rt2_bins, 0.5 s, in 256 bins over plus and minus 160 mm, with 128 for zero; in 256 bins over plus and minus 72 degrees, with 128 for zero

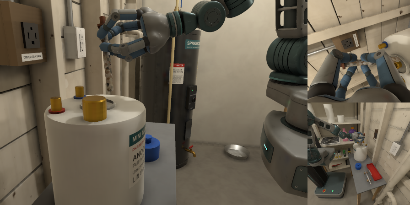R 576 147 393, 86 44 -27, -52 72 -46, 22, tips 0 -19 154, 20 0 156, 0 21 156, -20 0 155. Camera 262 591 399, 36 -89 -29, -92 -38 4

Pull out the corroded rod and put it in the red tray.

0 148 82 117 136 155 107 244 128 128 128 128 128 128 128 128 128 128 128 128
